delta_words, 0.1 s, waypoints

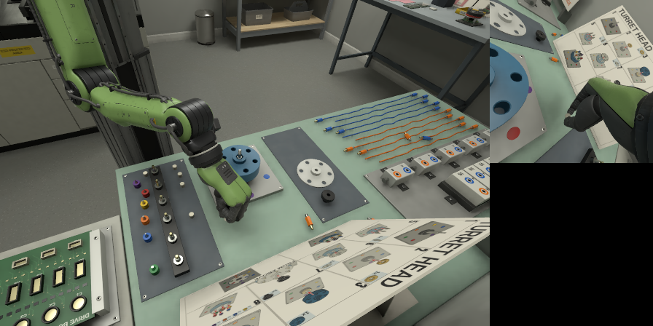R -13 466 266, -12 97 -21, 86 0 -51, 0, tips 15 36 125, 16 58 126, 7 44 69, -10 41 61. Base. Camera 1365, 4 74 67, 100 -5 0

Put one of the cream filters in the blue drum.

R left 1 up 2 away 1 tipaway 3 cw 6 tipright 2t501506498i501495498m500500500r500500500 B500500500
